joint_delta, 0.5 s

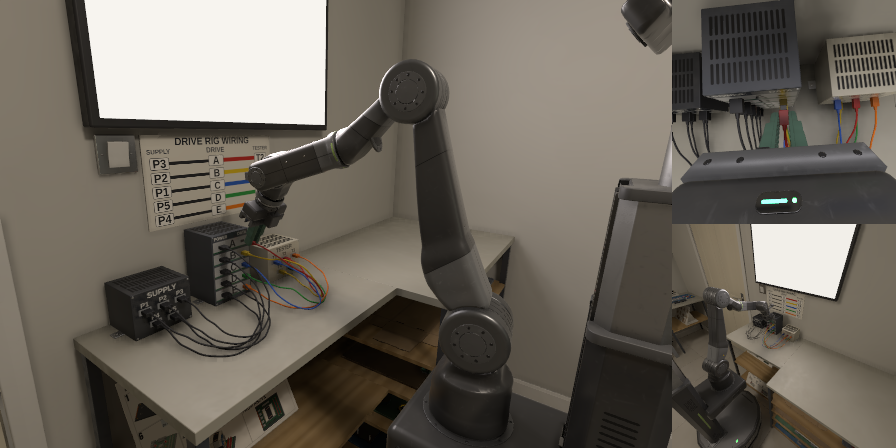R joints -9 26 82 -6 42 12, 648 7 170, 49 0 -87, 1 -100 0, 13. Torso joints 330. Base. Camera -85 652 459, 56 -79 -25, -81 -59 2

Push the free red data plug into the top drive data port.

R503515480505500495487 B500500500
